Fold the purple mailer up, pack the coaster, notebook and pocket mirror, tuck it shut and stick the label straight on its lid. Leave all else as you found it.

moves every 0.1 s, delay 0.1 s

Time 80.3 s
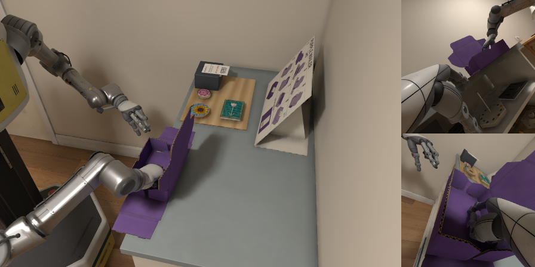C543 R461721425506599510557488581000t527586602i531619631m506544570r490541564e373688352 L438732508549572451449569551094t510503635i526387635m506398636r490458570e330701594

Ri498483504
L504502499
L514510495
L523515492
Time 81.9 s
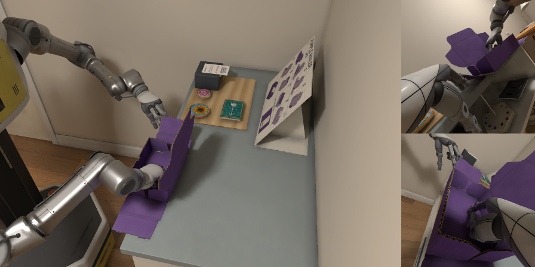C543 R461721425506599510557488581000t527586602i531619631m506544570r490541564e373688352 L458719503536582456449557565081t511494637i525397637m506398636r490457569e363692600

L505474492507513505500t498486499i500508500m500506500r500500497e552433519
L506475490507514504500t498489497i500506499m500511498e552431511
L508476487507515504500t497500497i500503498m500506498r500500501e552433502
L509476484507516503500t499502497i501509498m501509499r500500504
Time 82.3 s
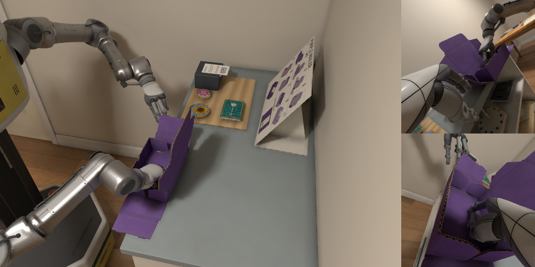C543 R461721425506599510557488581000t527586602i531619631m506544570r490541564e372688352 L459709500523588459459547578050t514475637i525408638m506409635r490457565e382668607

L510477483507516503500t499509498i501505498m501502501r500500506
L509478480507516503500t499507499m500501501
L508480477506517502500t499509500i500496499m500495501
L507483474505518502500t500503500i500498499m500499500
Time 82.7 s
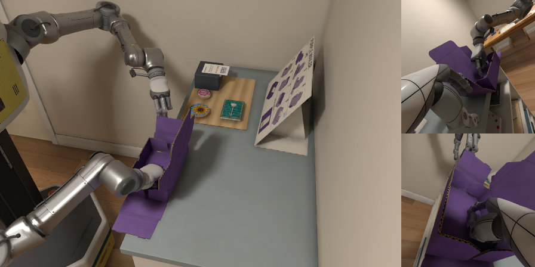C543 R461721425506599510557488581000t527586602i531618631m506544570r490541564e372688352 L463700494511593464475537590049t513481634i525416636m507415635r490457571e400650603

L507486472504519501500t499504500i500495500m500497500
Ri497484505 L506489471503519501500t500500499i501498500m500501500
L506493472501520500500t500500499m500499500
L505495473499519500500t500498500i500503500m500501500
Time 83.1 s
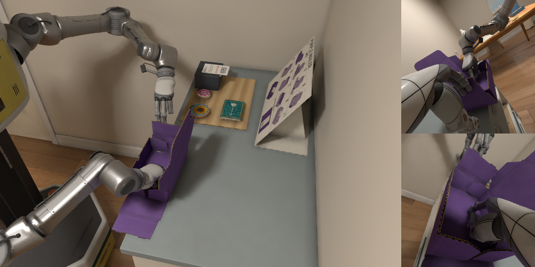C543 R461721425506599510557488581000t527586602i531619631m506544570r490541564e372688352 L465695483500595468500532595057t513486634i526412635m507413635r490457571e413652591

L504499475498517501500t500495500i499502500m500502500r500500499
Ri498484504 L502503477498514501500t500491500i499504500m500504499r500500497
L498508477499508500500t501486499i499506500m500506499e513509477
L495512478t500502500i500501500m500498500r500500499e508508484
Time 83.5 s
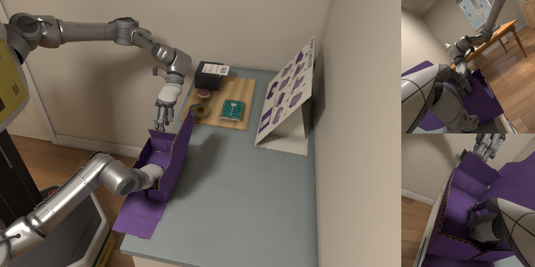C543 R461721425506599510557488581000t527586602i531619631m506544570r490541564e372688352 L467694473491594467523534591048t513481634i525415635m507417635r490457570e423657577

L494517480500500500500i501497501m500497501r500500502e505508488
L496519484499499500500e502513489
L497520488498499501500i501495501e500515491
L498520492500500500500
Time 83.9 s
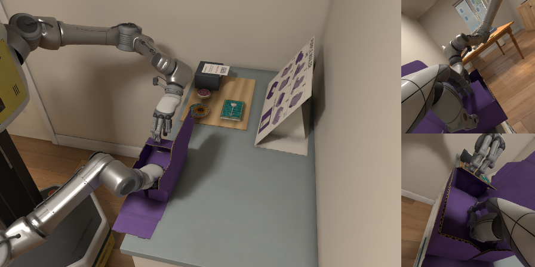C543 R461721425506599510557488581000t527586602i531619631m506544570r490541564e372688352 L465700465491594466525535590049t513482634i526418635m507416635r490457571e425661572

L498519494508500498500i500499500
L499516494515500496500t500497501i500503500m500502501
L499515496518500494500t500493500i499504500m500503500
L500515497518500494500t501492499i499504499r500500498
